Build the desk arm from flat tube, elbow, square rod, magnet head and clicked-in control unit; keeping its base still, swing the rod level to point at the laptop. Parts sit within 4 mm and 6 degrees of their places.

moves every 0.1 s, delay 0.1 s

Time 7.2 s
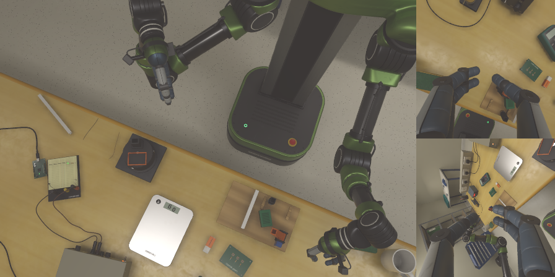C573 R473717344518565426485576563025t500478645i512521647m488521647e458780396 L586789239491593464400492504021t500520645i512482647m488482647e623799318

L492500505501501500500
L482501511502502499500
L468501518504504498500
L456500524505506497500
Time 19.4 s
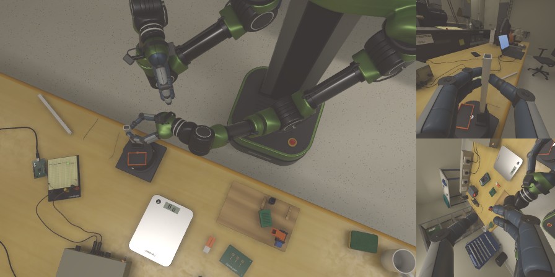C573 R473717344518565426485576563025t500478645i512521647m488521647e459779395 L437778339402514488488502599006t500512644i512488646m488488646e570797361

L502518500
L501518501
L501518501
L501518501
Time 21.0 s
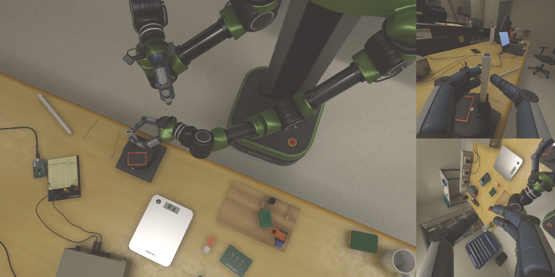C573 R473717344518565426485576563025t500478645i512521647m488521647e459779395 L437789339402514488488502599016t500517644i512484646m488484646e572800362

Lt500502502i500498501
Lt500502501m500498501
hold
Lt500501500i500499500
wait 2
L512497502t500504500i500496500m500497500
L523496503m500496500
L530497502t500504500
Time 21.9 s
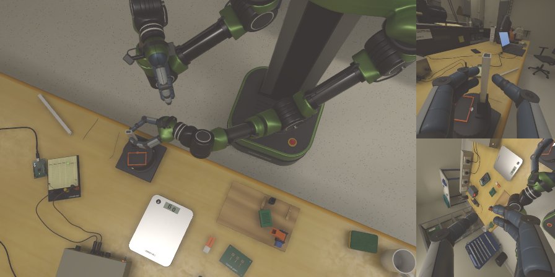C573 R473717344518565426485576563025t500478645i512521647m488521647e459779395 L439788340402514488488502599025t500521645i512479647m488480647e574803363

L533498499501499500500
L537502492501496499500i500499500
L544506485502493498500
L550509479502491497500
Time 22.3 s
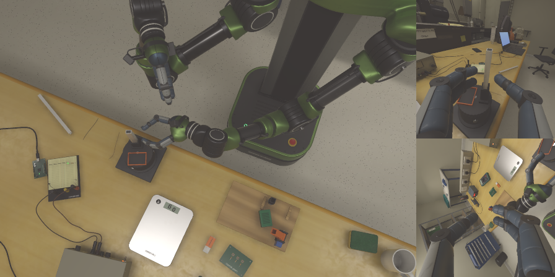C573 R473717344518565426485576563025t500478645i512521647m488521647e459779395 L449788339402515486486501599030t500524645i512477647m488477647e580809363

L554511476502490497500
L555512473502488497500
L554513472502487497500
L554513471503487497500
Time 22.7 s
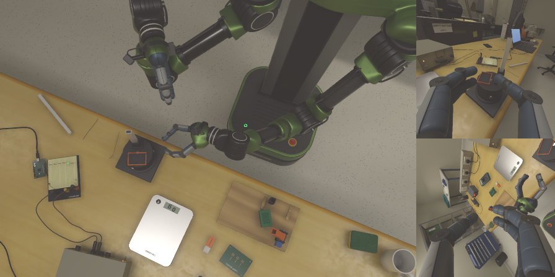C573 R473717344518565426485576563025t500478645i512521647m488521647e459780395 L470793329406520473472499596030t500524645i512477647m488477647e597821366

L554514471503487497500
L554514471503486497500
L553514471503486496500
L553514471503486496500
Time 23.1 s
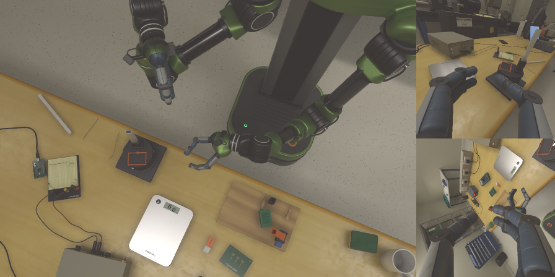C573 R473717344518565426485576563025t500478645i512521647m488521647e459780396 L487798319411524460459497591030t500524645i512477647m488477647e606827368

L552515470503485496500
L552515470503485496500
L552515470503485497500
L553515470503485497500
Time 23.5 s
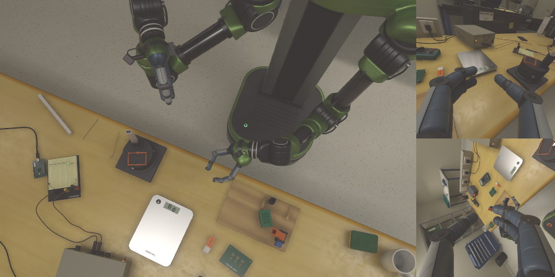C573 R473717344518565426485576563025t500478645i512521647m488521647e459780396 L509804306423531445441496581030t500524645i512477647m488477647e619832373

L553515470503485496500
L552516470503486496500
L552516470503486496500
L552516470503486496500
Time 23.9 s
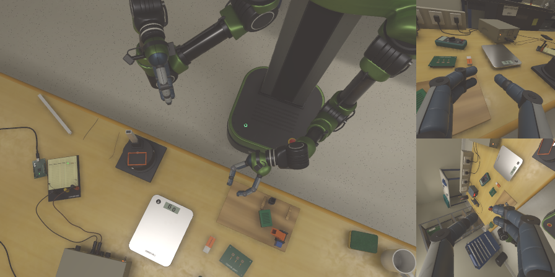C573 R473717344518565426485576563025t500478645i512521647m488521647e459780396 L525809296433536435429496570030t500524645i512477647m488477647e625833375

L552516470502486496500
L552517470502486496500
L552517470502486497500
L552518470503487497500
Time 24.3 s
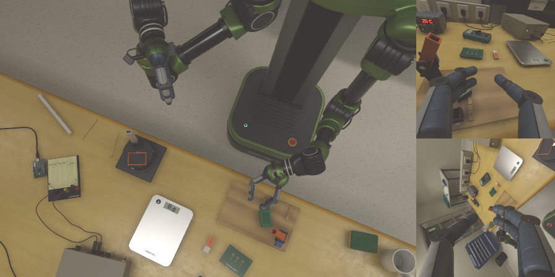C573 R473717344518565426485576563025t500478645i512521647m488521647e459780396 L544816285447541426418498557030t500524645i512477647m488477647e631835379

L551517471503488497500
L545516474502490497500
L537514478502492498500
L523511482501495498500
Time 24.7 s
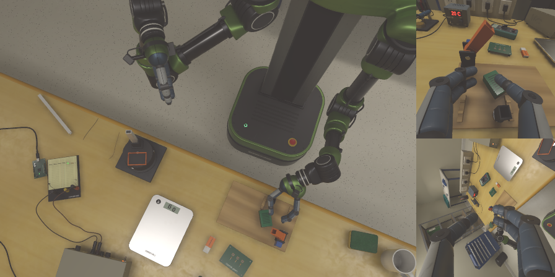C573 R473717344518565426485576563025t500478645i512521647m488521647e459780396 L564823273461546420410499543030t500524645i512477647m488477647e635835380

L510508485500497499500
L502505491
L500502496500499500500
L501500500
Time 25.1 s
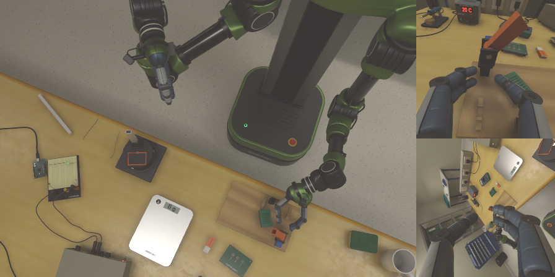C573 R473717344518565426485576563025t500478645i512521647m488521647e459780396 L568826268464547419408500540030t500524645i512477647m488477647e635835379

hold
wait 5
L500500500
hold
hold
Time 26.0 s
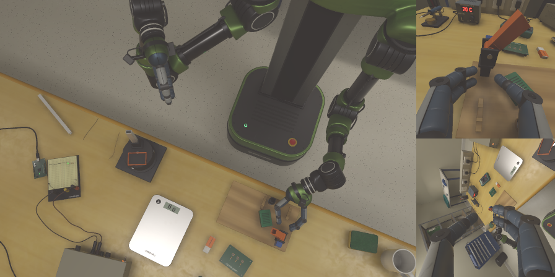C573 R473717344518565426485576563025t500478645i512521647m488521647e459780396 L568826268465547419408500540030t500524645i512477647m488477647e635835379

hold
L498503493
L494507485500501500500
L492510479
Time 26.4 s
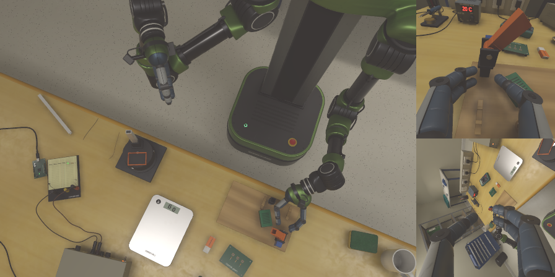C573 R473717344518565426485576563025t500478645i512521647m488521647e459780396 L567827266465547419408500540030t500524645i512477647m488477647e634835378

L491511478
L492510480
L494508484
L497505491
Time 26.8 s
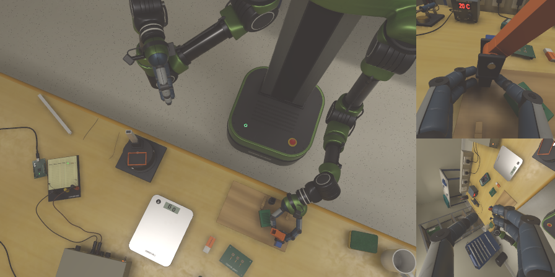C573 R473717344518565426485576563025t500478645i512521647m488521647e459780396 L564831258464547419409500541031t500524645i512476647m488477647e631833371

hold
hold
hold
Lt500495500i500506500m500506500
hold
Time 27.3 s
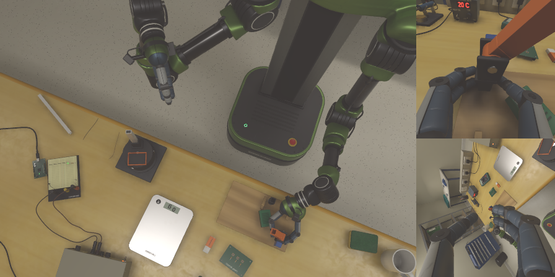C573 R473717344518565426485576563025t500478645i512521647m488521647e458780396 L563832257464547419409500541030t500524645i512477647m488477647e631833370

Lt500495500i500506500m500506500
Lt500495500i500506500m500501500
Lt500499500i500502499m500502499
Lt500488495i500510496m500511496
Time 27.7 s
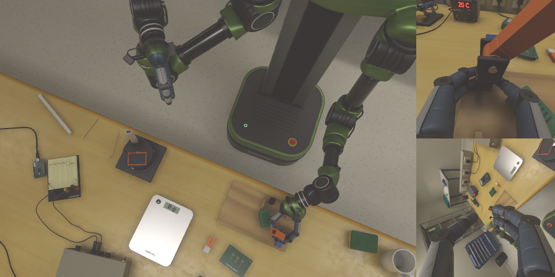C573 R473717344518565426485576563025t500478645i512521647m488521647e458780396 L563832257464547419409500541021t500519646i512482647m488481647e631833370

Lt500477489i500519492m500520492
Lt500470483i500525488m500526488
hold
Lt500472485i500526488m500526488
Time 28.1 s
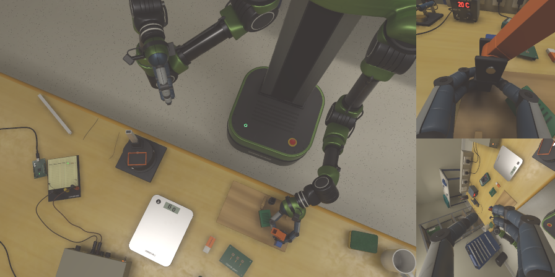C573 R473717344518565426485576563025t500478645i512521647m488521647e458780396 L563832257464547419409500541017t500516644i512483646m488483646e631833370

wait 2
L501491501
L501483501
L501474500
L501472500
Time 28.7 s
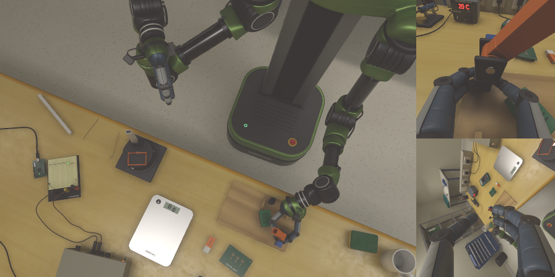C573 R473717344518565426485576563025t500478645i512521647m488521647e458780396 L563829257464547419409500541017t500516644i512483646m488483646e630833369

L501474501
L501480501
L501487501
hold
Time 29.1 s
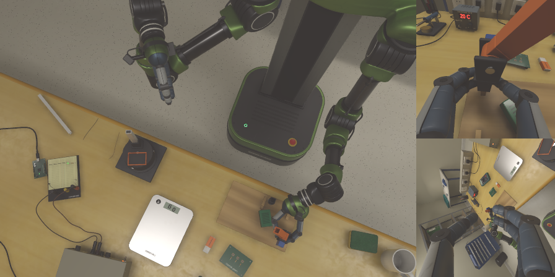C573 R473717344518565426485576563025t500478645i512521647m488521647e458780396 L563821257464547419409500541017t500516644i512483646m488483646e630832367

hold
hold
L495492503500502500500
L488484507500505500500
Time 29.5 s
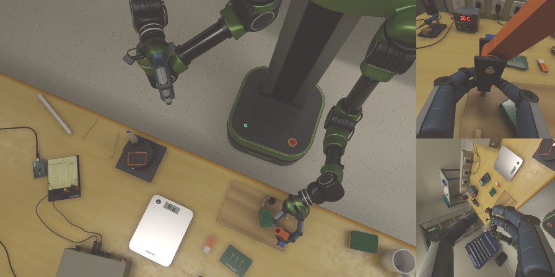C573 R473717344518565426485576563025t500478645i512521647m488521647e458780396 L563819257464547420409500541017t500516644i512483646m488483646e629832366

L479471511500509500500
L473462514500512500500
L468455517500514500500
L465453518500516500500
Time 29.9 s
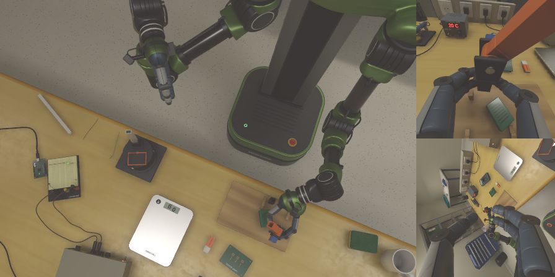C573 R473717344518565426485576563025t500478645i512521647m488521647e458780396 L555809261455547424414500551017t500516644i512483646m488483646e626830361

L464452519500518501500
L465452518500519501500
L465451519500519500500
L465451518500519500500
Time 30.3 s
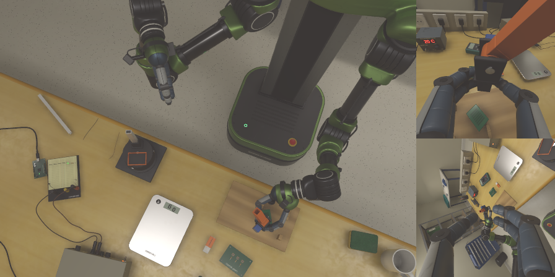C573 R473717344518565426485576563025t500478645i512521647m488521647e458780396 L539790269438547437429500570017t500516644i512483646m488483646e617822347

L464451519500519500500
L464451518500519501500
L464451518500519501500
L464452518500518500500t500473486m500527488
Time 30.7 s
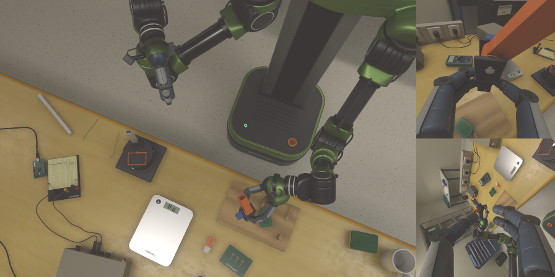C573 R473717344518565426485576563025t500478645i512521647m488521647e458780396 L527775275426547451445500584017t500516644i512483646m488483646e609813339

L466454517500516500500
L469457517500514500500
L477466513500510501500
L484476510500507501500
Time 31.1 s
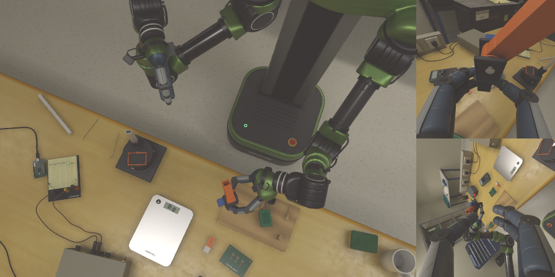C573 R473717344518565426485576563025t500478645i512521647m488521647e458780396 L514759281418547467462500593017t500516644i512483646m488483646e599800330

L493487505
hold
L501498501
hold
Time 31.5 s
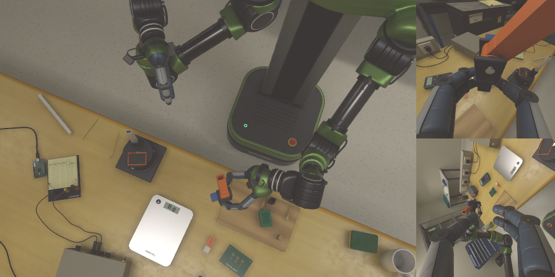C573 R473717344518565426485576563025t500478645i512521647m488521647e458780396 L511754283417547470466500594017t500516644i512483646m488483646e595795328

hold
B500497496
B500487485
B499473470
B498460457
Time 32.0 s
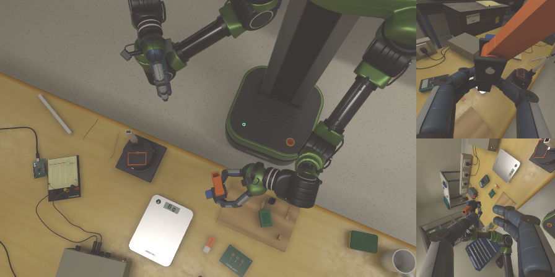C573 R469716348515565426487576564025t500478645i512521647m488521647e456780399 L505754286415546473469499595017t500516644i512483646m488483646e591795328

B496451447
B496447442
B496448442
L504498500500500500500 B497452446
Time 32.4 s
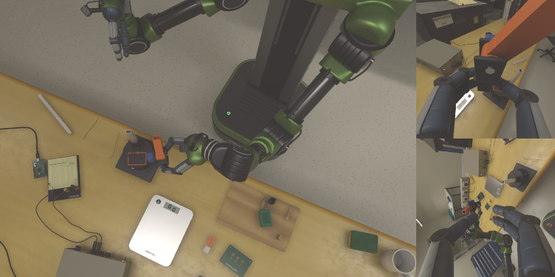C573 R432717385502565424499576565025t500478645i512521647m488521647e430780439 L456754318412547489487500599017t500516644i512483646m488483646e549795343

B497461455
B498473469
B499487484
hold
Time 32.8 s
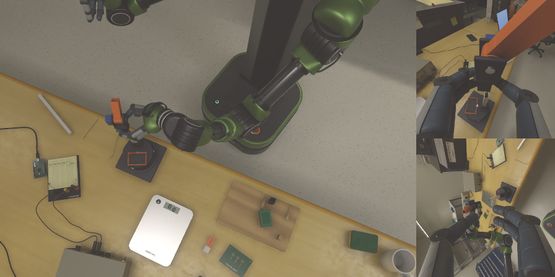C573 R417717408495564424506576564025t500478645i512521647m488521647e420779460 L434754338412547497497500600017t500516644i512483646m488483646e529795354

hold
hold
L499499503
hold
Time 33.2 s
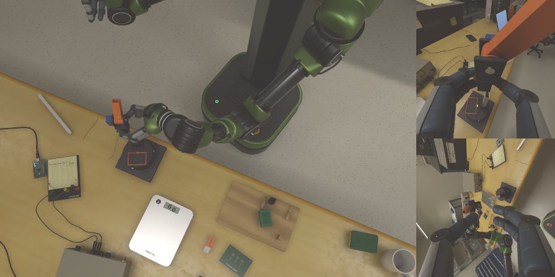C573 R419716406494565424505576565025t500478645i512521647m488521647e421779460 L436754336412547498497500600017t500516644i512483646m488483646e530795353

hold
hold
Lt500474487i500526487m500527487
hold
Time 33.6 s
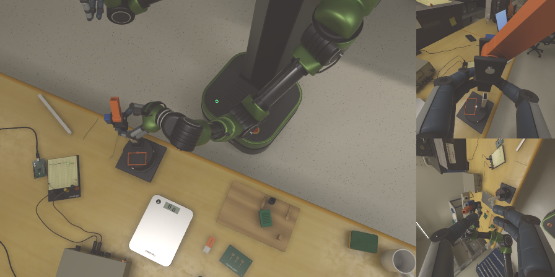C573 R418717407494565424505576565025t500478645i512521647m488521647e420780461 L435754337412547498497500600017t500516644i512483646m488483646e529795354

hold
hold
L501509504499497500500
L502519506498495500500
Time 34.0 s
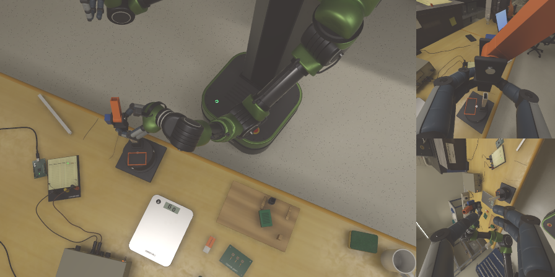C573 R418717407494565424505576565025t500478645i512521647m488521647e420780461 L435755337412547497496500600017t500516644i512483646m488483646e530795354

L502525506
L502523503
L501515501500499500500
hold
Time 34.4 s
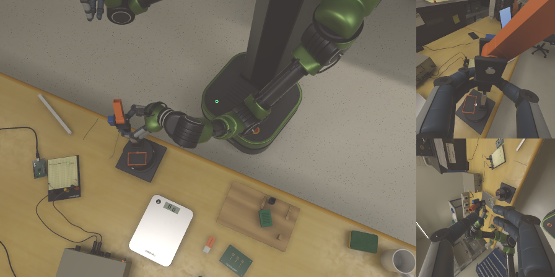C573 R418717407494565424505576565025t500478645i512521647m488521647e420780461 L435763338412547493493502600017t500516644i512483646m488483646e532801358

R502499500
hold
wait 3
L503498500
hold
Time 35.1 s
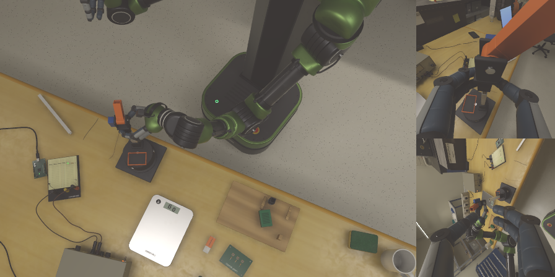C573 R418717407494565424505576565025t500478645i512521647m488521647e420780461 L435764338412547492492502600017t500516644i512483646m488483646e533802358

hold
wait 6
L501500501
L500501502500501500500
L500505503
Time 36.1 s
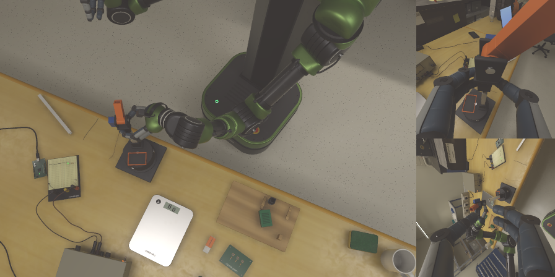C573 R418717407494565424505576565025t500478645i512521647m488521647e420780461 L435764339412547493492502600017t500516644i512483646m488483646e533802358

L501507502
L502511501
L502512500
L502513500
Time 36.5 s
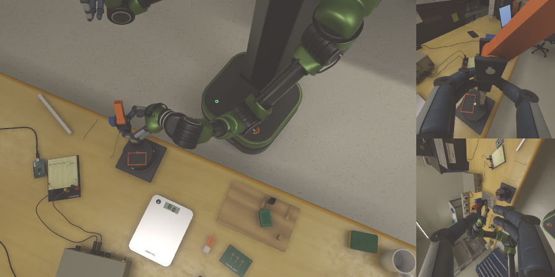C573 R418717407494565424505576565025t500478645i512521647m488521647e420780461 L435766339412547493493502600017t500516644i512483646m488483646e533803359

L501512500
L501509500
L501506500
L502503500
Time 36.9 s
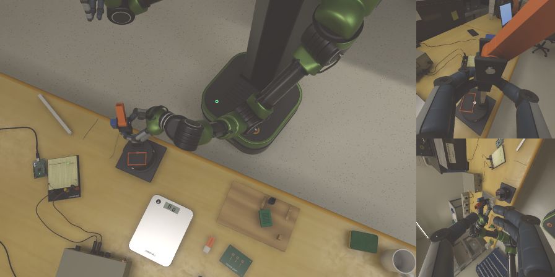C573 R418717407494565424505576565025t500478645i512521647m488521647e420780461 L435771339412547493493502600017t500516644i512483646m488483646e535806360

L502502500
L501502501
L501502501
L501503501
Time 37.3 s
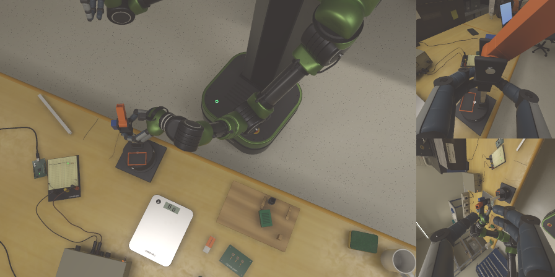C573 R418717407494565424505576565025t500478645i512521647m488521647e420780461 L435773339412547493493501600017t500516644i512483646m488483646e536806361

L502503500
hold
hold
hold
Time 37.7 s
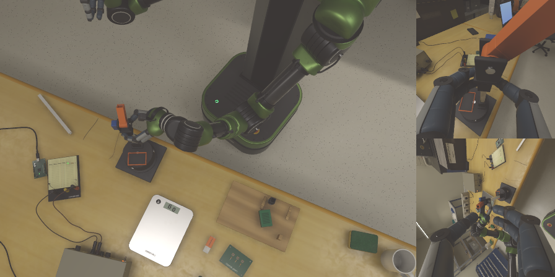C573 R418717407494565424505576565025t500478645i512521647m488521647e420780461 L435774339412547493493502600017t500516644i512483646m488483646e536807361

L501505500
L502511500
L502515500
L502516500
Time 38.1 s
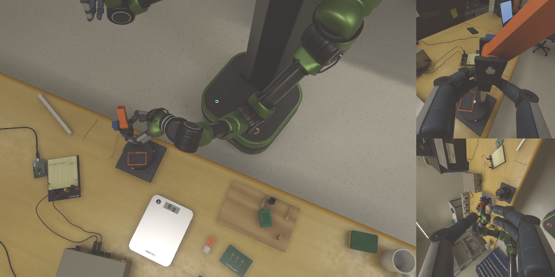C573 R418717407494565424505576565025t500478645i512521647m488521647e420780461 L435777339412547493493501600017t500516644i512483646m488483646e538809362

L501515500
L501514501
L502509501
hold
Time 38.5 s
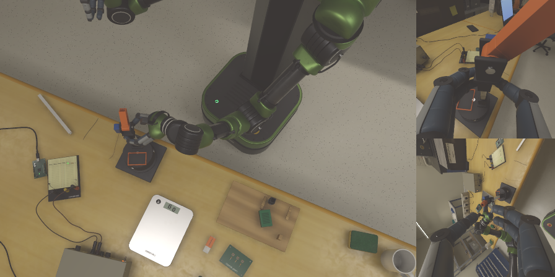C573 R418717407494565424505576565025t500478645i512521647m488521647e420780461 L435782339412547493493501600017t500516644i512483646m488483646e539811363

hold
Lt500475488i500527487m500528486
L501500500500500500500
L501501500t500480492i500520491m500521491
Lt500493498i500507498m500507498
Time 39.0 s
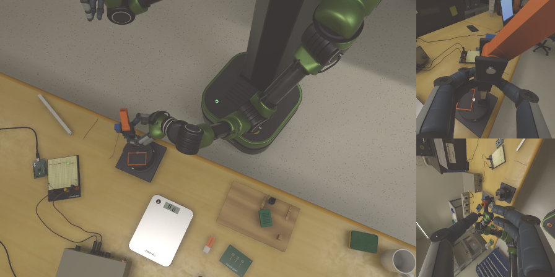C573 R418717407494565424505576565025t500478645i512521647m488521647e420780460 L435782339412547493493502600017t500517644i512483646m488483646e540811364

Lt500501500i500499500m500499500
Lt500502499i500498500m500498500
Lt500502500i500497500m500497500
L501500500t500503500i500496500m500496500
